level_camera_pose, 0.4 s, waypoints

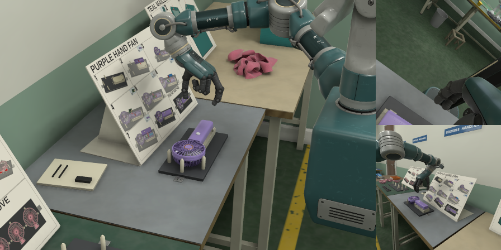R 44 630 1355, -2 100 -1, 95 1 -32, 70, tips 15 4 125, 24 89 125, 6 89 125, -10 40 66, -21 39 59. Base. Camera 783, 1 47 88, 100 -1 0
R511657589498600499595501468070t500500500i500500500m500500500r500500500l500500500 B500500500

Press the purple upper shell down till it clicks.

R514649587499600499595501468070l501500500
